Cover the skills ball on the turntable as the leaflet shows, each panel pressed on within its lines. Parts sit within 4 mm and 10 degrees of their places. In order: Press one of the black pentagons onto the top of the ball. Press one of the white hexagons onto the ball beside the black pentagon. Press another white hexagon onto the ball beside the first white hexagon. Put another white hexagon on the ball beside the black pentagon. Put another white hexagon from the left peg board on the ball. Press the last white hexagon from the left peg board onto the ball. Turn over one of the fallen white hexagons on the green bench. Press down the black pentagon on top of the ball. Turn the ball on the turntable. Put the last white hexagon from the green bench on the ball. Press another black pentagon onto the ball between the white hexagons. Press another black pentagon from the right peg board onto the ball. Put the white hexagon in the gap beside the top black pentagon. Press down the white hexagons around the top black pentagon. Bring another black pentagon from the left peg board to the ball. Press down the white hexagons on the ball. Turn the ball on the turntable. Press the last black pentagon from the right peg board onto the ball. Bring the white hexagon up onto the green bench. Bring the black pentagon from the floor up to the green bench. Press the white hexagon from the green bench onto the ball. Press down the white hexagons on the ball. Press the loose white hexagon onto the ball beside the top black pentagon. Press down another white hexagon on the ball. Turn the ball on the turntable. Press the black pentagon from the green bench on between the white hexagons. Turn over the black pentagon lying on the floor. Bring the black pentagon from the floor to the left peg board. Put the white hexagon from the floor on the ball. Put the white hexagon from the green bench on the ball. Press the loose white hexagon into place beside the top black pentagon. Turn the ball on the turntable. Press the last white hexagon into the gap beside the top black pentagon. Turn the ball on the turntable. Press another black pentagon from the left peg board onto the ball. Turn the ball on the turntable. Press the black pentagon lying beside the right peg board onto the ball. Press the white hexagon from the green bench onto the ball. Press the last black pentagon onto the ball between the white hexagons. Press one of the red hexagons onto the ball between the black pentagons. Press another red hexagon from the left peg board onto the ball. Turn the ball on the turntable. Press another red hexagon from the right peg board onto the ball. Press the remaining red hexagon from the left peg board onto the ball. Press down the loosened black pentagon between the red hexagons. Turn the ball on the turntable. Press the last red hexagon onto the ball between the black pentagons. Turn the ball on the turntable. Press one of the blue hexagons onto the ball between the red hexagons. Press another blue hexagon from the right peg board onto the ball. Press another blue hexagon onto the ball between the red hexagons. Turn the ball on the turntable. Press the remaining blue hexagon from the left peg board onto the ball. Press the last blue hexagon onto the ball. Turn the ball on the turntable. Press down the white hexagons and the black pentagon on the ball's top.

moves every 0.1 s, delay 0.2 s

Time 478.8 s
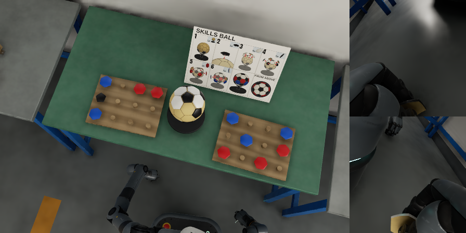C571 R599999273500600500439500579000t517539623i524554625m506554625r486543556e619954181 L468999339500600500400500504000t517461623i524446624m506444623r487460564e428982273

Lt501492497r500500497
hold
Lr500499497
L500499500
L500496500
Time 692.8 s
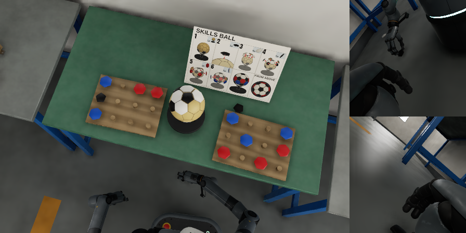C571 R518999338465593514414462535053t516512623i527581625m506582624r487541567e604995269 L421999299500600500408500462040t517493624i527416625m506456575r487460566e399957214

R501479500
R500475500e517481510
R500475500e516480511
R500484500
hold
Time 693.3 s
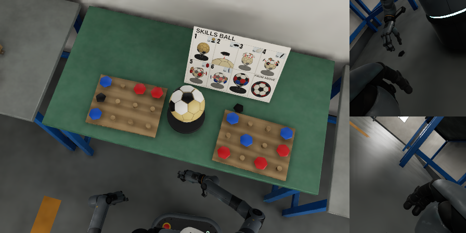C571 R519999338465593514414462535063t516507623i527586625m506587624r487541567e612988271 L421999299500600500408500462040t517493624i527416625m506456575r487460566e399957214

R499499499
hold
hold
hold
Rt500498501i500503501m500495499
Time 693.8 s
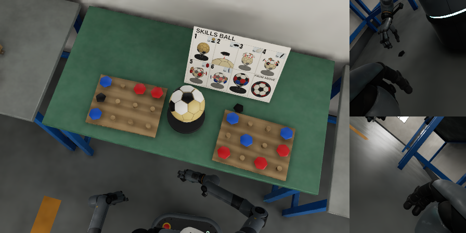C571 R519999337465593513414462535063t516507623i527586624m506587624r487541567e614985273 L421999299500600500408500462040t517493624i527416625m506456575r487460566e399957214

Rt501492501i501510501m500479491
Rt501486500i502515500m500465473
Rt501484498i502515498m500465461
Rt500488497m500479462
hold
Rt500497499m500498490
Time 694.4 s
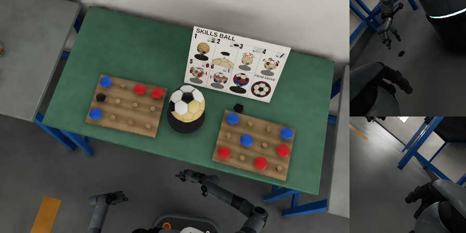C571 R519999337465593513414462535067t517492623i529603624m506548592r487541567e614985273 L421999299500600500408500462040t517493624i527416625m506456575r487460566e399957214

Rm500499496
hold
Rm500500499
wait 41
R502499500t500511502i499490502 L504500503t500495500i500502500
R504499501499502500500t500517502i499485502 L509501507498499499500t500489500i499508500
